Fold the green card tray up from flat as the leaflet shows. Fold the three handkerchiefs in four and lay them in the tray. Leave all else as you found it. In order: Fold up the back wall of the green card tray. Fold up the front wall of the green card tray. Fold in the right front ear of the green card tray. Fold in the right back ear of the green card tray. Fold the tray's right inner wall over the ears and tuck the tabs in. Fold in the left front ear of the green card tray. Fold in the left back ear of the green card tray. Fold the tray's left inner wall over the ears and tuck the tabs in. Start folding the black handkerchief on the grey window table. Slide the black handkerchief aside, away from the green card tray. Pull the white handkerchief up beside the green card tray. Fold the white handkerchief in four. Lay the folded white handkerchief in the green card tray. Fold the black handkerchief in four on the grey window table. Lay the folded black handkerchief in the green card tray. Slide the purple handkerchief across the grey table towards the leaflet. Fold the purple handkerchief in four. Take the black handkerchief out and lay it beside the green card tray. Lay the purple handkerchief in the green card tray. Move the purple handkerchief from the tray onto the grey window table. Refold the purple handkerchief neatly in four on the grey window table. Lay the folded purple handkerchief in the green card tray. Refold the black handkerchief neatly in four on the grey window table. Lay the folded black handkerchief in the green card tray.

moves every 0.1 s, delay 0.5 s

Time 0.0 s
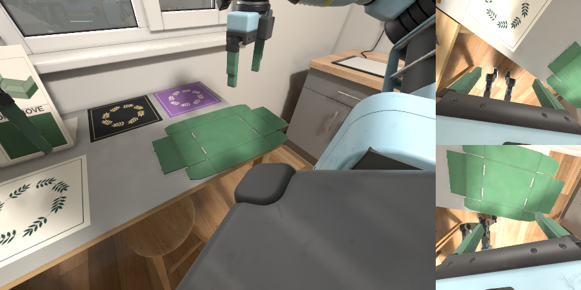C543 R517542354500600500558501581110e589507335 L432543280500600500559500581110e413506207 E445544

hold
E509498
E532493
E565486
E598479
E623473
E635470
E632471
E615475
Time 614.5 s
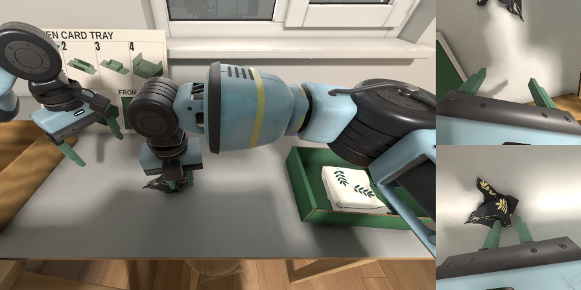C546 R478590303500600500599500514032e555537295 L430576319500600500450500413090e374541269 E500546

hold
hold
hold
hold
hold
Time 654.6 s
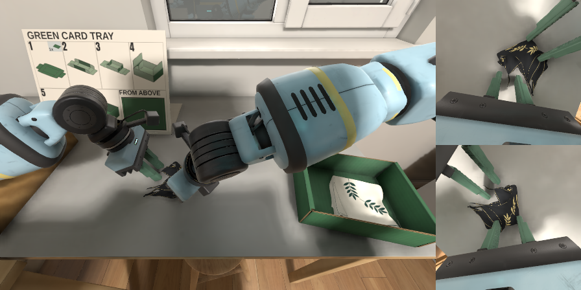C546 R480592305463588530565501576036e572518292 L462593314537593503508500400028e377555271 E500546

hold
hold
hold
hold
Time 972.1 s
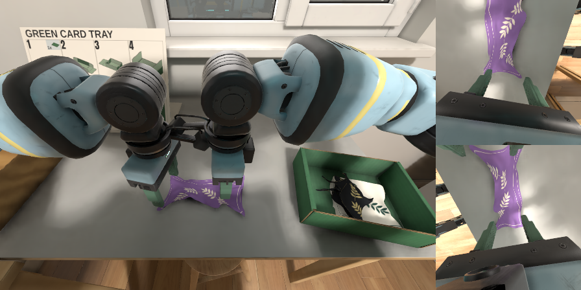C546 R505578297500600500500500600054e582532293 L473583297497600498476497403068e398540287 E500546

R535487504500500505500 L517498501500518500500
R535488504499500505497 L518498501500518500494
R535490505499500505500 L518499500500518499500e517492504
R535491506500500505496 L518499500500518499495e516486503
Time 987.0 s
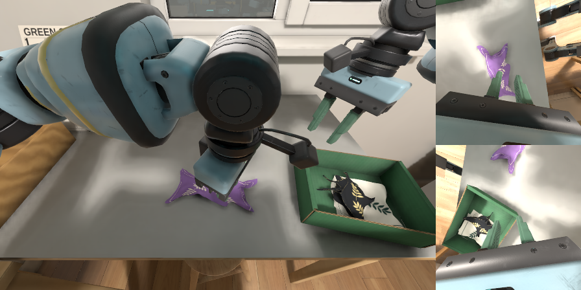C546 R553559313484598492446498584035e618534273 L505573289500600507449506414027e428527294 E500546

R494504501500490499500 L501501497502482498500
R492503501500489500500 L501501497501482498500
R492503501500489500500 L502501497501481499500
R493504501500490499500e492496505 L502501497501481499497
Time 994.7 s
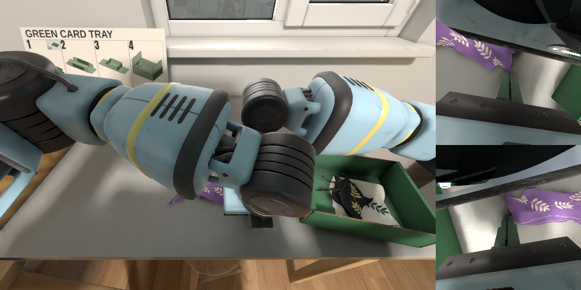C546 R518592304500600494400500500002e593544290 L517592287501597523600499499002e442529295 E500546

R499501501 L498501500499500501500
R499497501 L498498500
R498492502 L497493500498500501500
R498488502 L497489500
R497487503500500499500 L496489499498500500500
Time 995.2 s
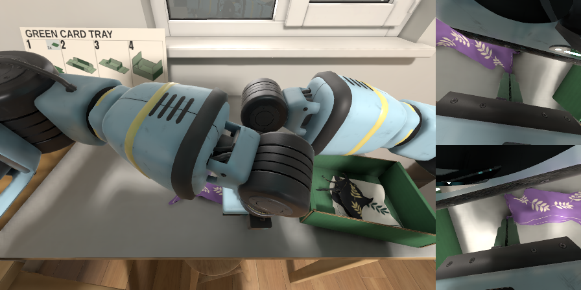C546 R518592304500600494400500501002e592544290 L516592287501597522600499499002e441529295 E500546

R495488504 L495490498497501499500
R494489504500501499500 L494490499497501498500
R494489504500501499500 L494490499498501498500
R495491503500501499500 L495492499498501499500
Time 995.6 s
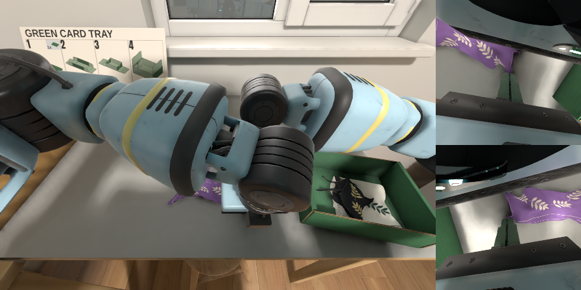C546 R517590304500600493400500501002e592543290 L515590287500598520600500499002e441528295 E500546

R497493502 L497494499
R499497502 L499497499499500500500
hold
R500500500
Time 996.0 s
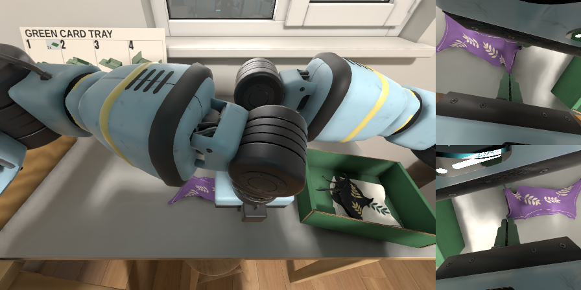C546 R515585306501600493400501501002e589540291 L513586286501598517600499498002e437527295 E500546

hold
hold
hold
hold
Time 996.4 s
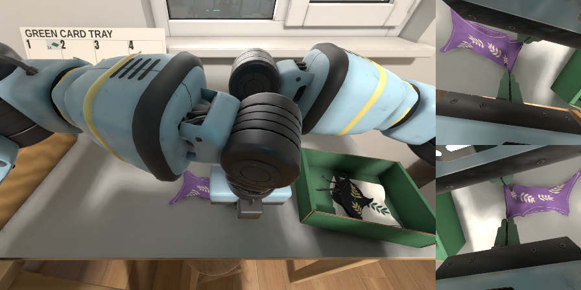C546 R514582307502600493400502502002e587539292 L512584286502599515600498498002e435526295 E500546

R497498501500501499500 L496497501499501499500
R493495502500502499500 L491494501499502498500
R488491504500502498500 L486491501498503497500
R485488505500503498500 L483489501498504496500
R484488505500504498500e482488503 L481489501497504496500
R484490505501504498500e481482502 L481490502497504496500
R483493505501503497500e480481501 L481493503498505495500
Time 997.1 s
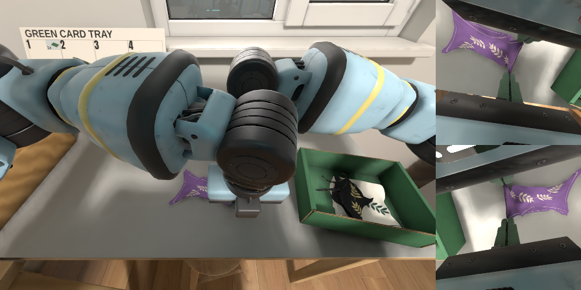C546 R513581307502600493400502503002e586538292 L510583286503599515600497497002e434526295 E500546

R482496504501504496500e477485501 L479496503499505494500
R481499504500504496500e474493501 L478499503500504494500e465507491
R481501504500503496500e474496501 L479501503500504493500e466507488
R481503504501503496500 L480503503500504493500
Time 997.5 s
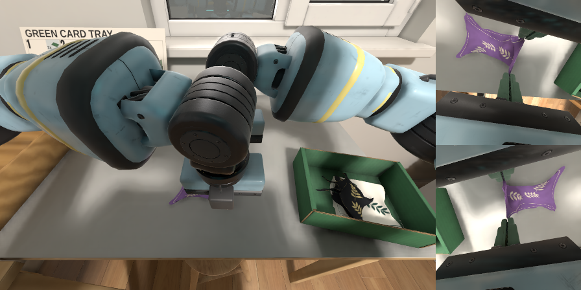C546 R507577309505600493400505508002e579535294 L503578287509599511599491491002e423527294 E500546

R482505504501504496500 L480506503500504494500
R483508504501503496500 L480508504500504494500
R484510504501503497500 L481509504500504494500
R487508503501503498500 L485508502500503495500
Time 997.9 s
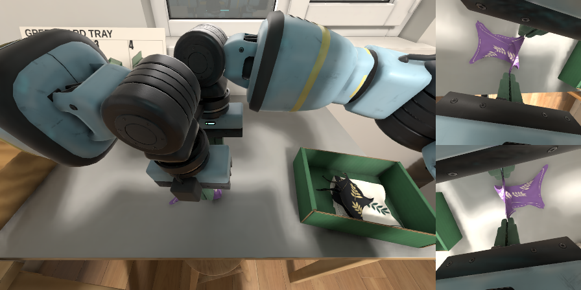C546 R499575311510599493401511513002e569529294 L494577288519598509597483485002e409529291 E500546

R491506502501502498500 L490506501500502496500
L495503501
R499501500
hold
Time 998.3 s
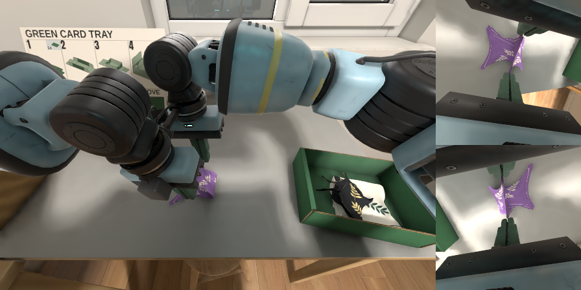C546 R492577313515599493403516517002e557529294 L487579290528596508595474480002e394535285 E500546

hold
hold
hold
hold
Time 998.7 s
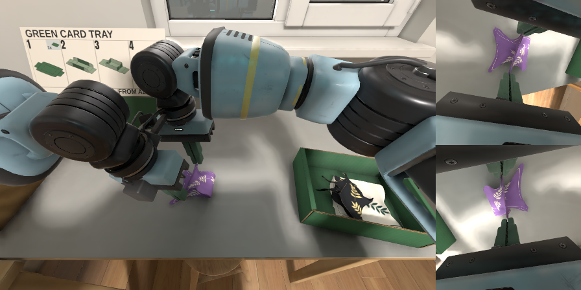C546 R488580313518598494404518520002e552530294 L482582291533594507592469477002e387539280 E500546

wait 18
R498502500 L498502500500501499500
R495505500499500499500 L496504500500501498500
R492507500500501499500 L493506501500501497500
R491509501500501499500 L491508502500501497500
R491510501500501499500 L491509501500501496500
R491511501501501499500 L491510501501501496500
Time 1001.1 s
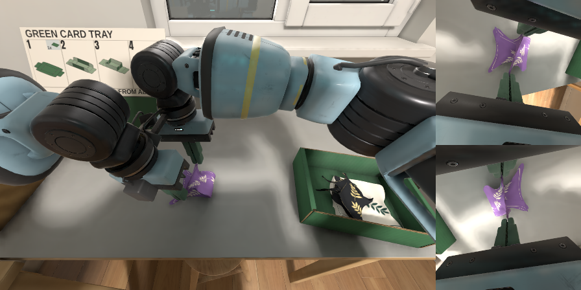C546 R488580313517598494404518520002e552530294 L482582291533594507592469477002e387539280 E500546

R491511500501501499500 L492510501501501497500
R493511500500501498500 L493510501500501497500
R495509500500501499500 L495509501500501498500
R497507501 L496507501501501499500
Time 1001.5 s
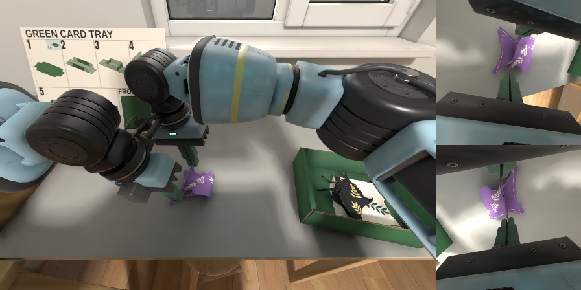C546 R484584314519598493404520521002e548532294 L479585291537593506590465475002e383542277 E500546

R498504500
R499501500500500499500
hold
R500500500
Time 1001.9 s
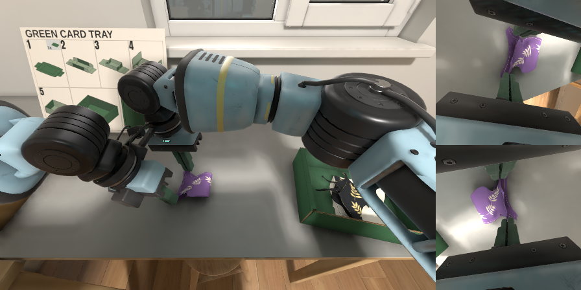C546 R481588314520598493405521522002e543534293 L476589292541591506588461474002e377546272 E500546

hold
hold
hold
hold
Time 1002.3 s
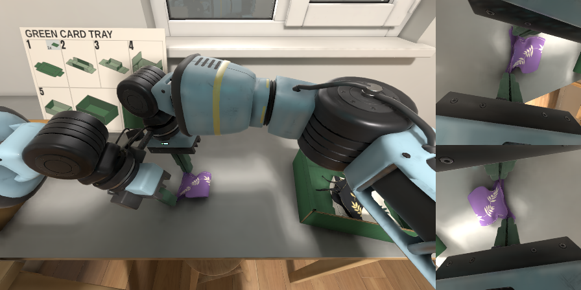C546 R480590314521598493405522523002e542536293 L475590292542590506588461473002e376547271 E500546

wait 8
R500502500 L500502500
R500503500500500500512 L500503500500500499512
hold
hold
hold
hold
hold
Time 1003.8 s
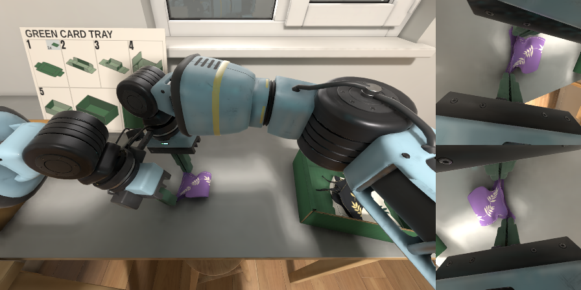C546 R480590314521598493405522523002e542536293 L475591292542590506588461473002e376547271 E500546

R500499500500500500504 L499500500500500501505
R500494502500500501500e501494500 L497496500
R500490503500500502504e503491500 L495491499500500502507
R500487503500501503500 L494487497500500502500
R500486503500501503504 L494486497500501503504
R504487503501504504500 L493487498501503505500
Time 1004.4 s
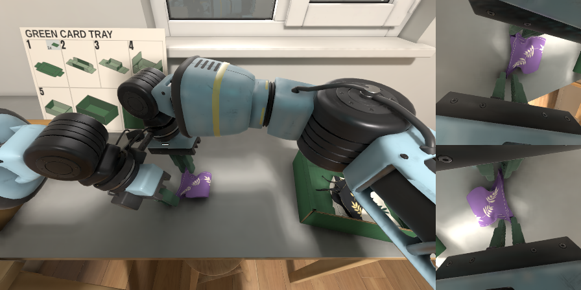C546 R480590314521598493405522523014e542536293 L475591292543590506587460473013e376548271 E500546

R508488502501508505504 L493488498502506506504e504485503
R510489501501509506500 L493488499503508507500e503486503
R510490501501509506500 L492489499503508507500
R506494501500506504500 L495494499502505505500
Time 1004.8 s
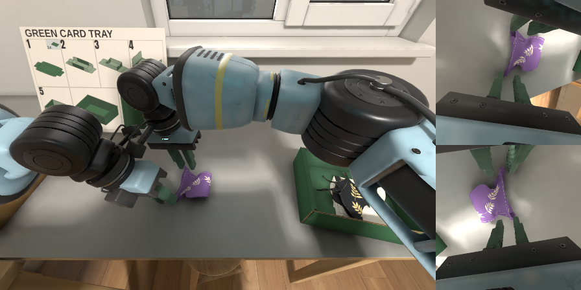C546 R480586315518598493405519523022e543533293 L473587291541591506588462473022e375545270 E500546

L498498500
hold
hold
R502500498500503500500 L500500501500503500503
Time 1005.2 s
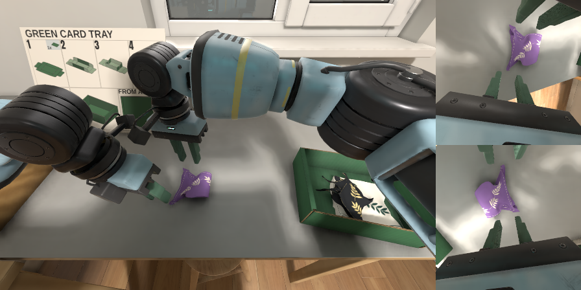C546 R483581316511599494406512532030e550531294 L470582291534594507589471465030e376540271 E500546

R504500497501507501500 L499500503501507501507
R507499496501511502500 L499500504503511502500
R509499494500515503503 L498500505503514502504
R509499493500516503500 L498500506503515502500
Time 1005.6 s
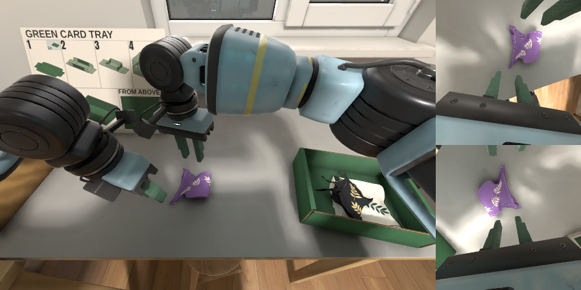C546 R485580316507600493408509537030e553531294 L468581291530595507588475460030e377539272 E500546

R509499493501516503500 L498500506504515502505
R509499493501516503500e518498500 L498500506504515503500
R509499493500516503504e519497499 L498500506504516503504
R509499493500516503500e517498499 L498500506503515503500
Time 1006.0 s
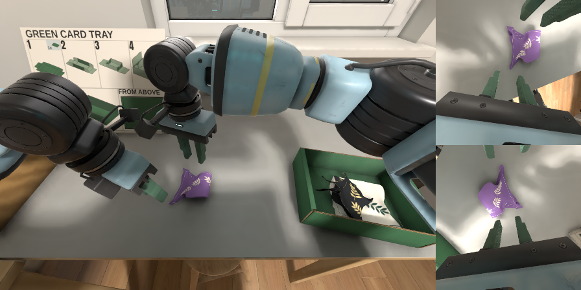C546 R486580315505600494412507546030e557531295 L468581292529596506585478452037e377539272 E500546

R509499493501516503500e519497498 L498500506503515502505
R508499494501515503500e517498498 L499501505504515502500
R506500494500515503500 L501502505504515502503
R504502494499516503503 L504503505503515502500e507498506
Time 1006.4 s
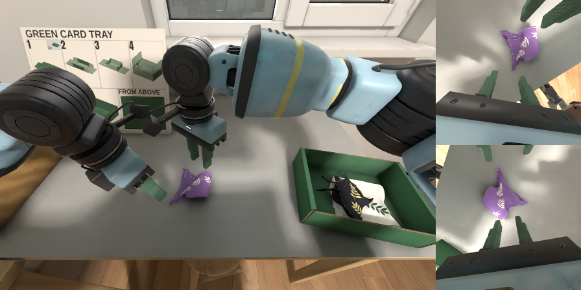C546 R490579312499600494425503566033e565531295 L467581294527596505572483432046e378540273 E500546

R501504495499516502500 L506504505503515502503e508499507
R499504496499516502500 L508504505503516501500e508500507
R498505495499516503500 L509505504502516501500
R497505495499516503500 L510506504502516501500
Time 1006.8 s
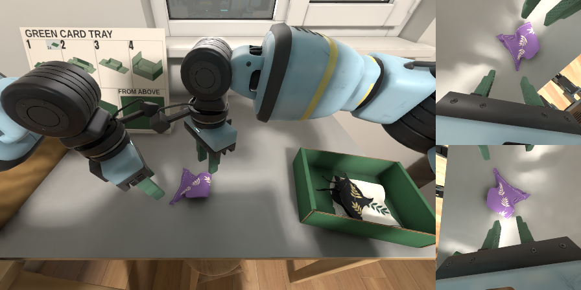C546 R494579309493600496443499582034e573530294 L466580297524597504555490417055e379540274 E500546

R497506496499516502500 L510506504502515501505
R497505496499516502500 L510505504502515501500
R497505495499515503503 L510505505503515501503
R497505495499515503500 L510506504503516501500
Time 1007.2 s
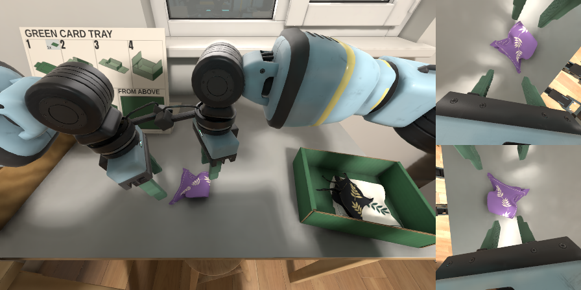C546 R495580307489599497462499592037e576530294 L468582299523597503537495407061e382539277 E500546

R497506496499515503500 L509506504502515501500
R497505497499513502500e503497499 L507504503502512501500
R498503498500509501500e502496499 L505503503502508501500
R499500498500505501500 L503501501501505501500
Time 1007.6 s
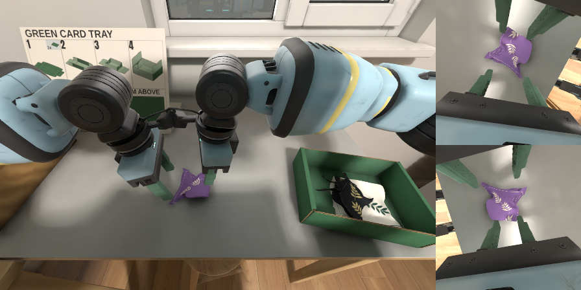C546 R494582305485599499486499599037e578532293 L473584300522598501514498401066e387541281 E500546

hold
hold
hold
R500506500501500502500 L502505500500501497495
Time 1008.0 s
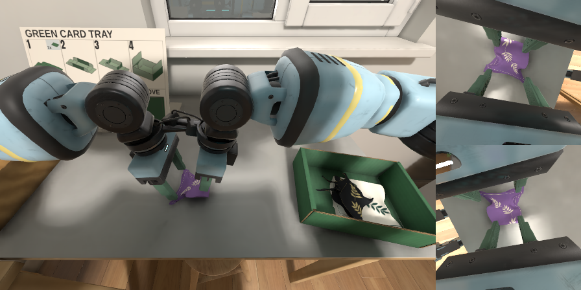C546 R492585303481598501510501599040e579533293 L477587302520598499489501401069e391542283 E500546

R500513500501500504500 L503510499499502494500
R500516500500500503500 L502512499499502496500
R500515500500500501497 L501511499
R500509500500500500508 L501508499
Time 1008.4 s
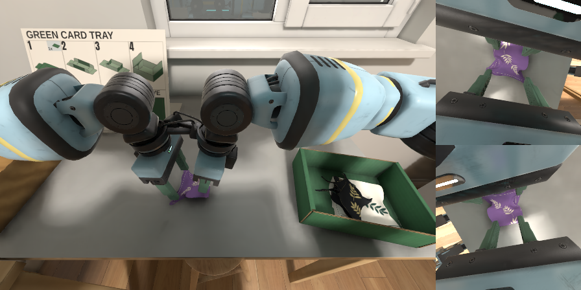C546 R492585302480598502515501599040e579533293 L478588303519598499485502401069e393543284 E500546

R500503500
hold
hold
hold
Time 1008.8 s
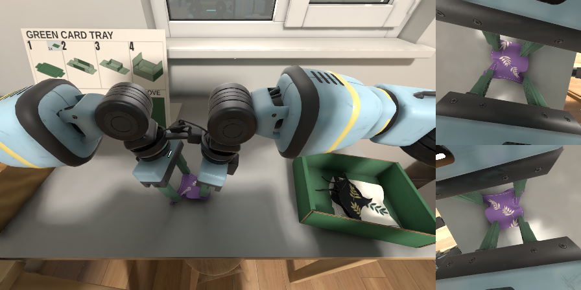C546 R492591302477597503515501599040e581537293 L479592302524597498482502402064e391546283 E500546

hold
R500502500 L501503500
R500504500 L501504500
R500505500 L500505500
L500506500
R500506500
hold
L500507500
hold
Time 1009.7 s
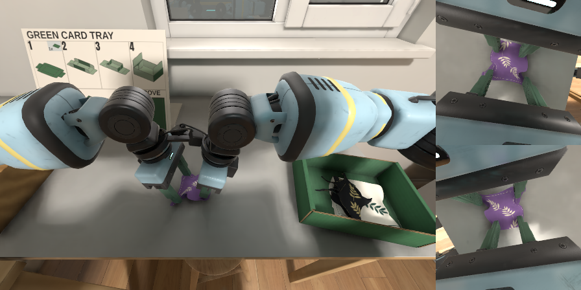C546 R492592303476597503515501599038e581538294 L479593303524597497482502402064e391547284 E500546

hold
hold
R500507500 L500507500500500500500
R500509500500500500500 L500509500499500500500
R500510500 L500510500499500500500
R500511500 L500510500
L500511500
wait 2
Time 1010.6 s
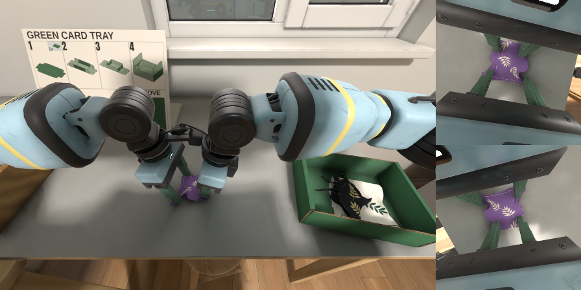C546 R492592303476597503515501599038e581538294 L479593303524597496482501402064e391547284 E500546

hold
R500512500499500499500 L500512500499500500500
R500513500497500500500 L500513500
L500514500498500501500
R501514500
R500515500
L500515500
L500515500498500500500
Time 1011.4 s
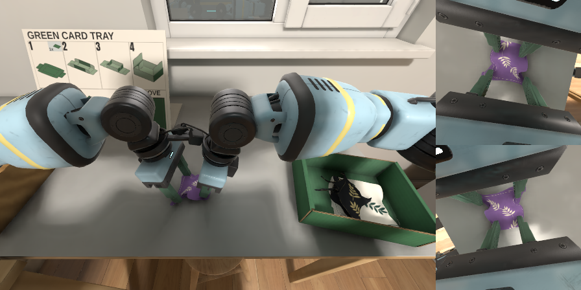C545 R492592303476597502515502599037e582539294 L479593303524597496482500402064e391548284 E500546

hold
hold
R501515500498499499503
R503516500498499498500 L498516500496500502500
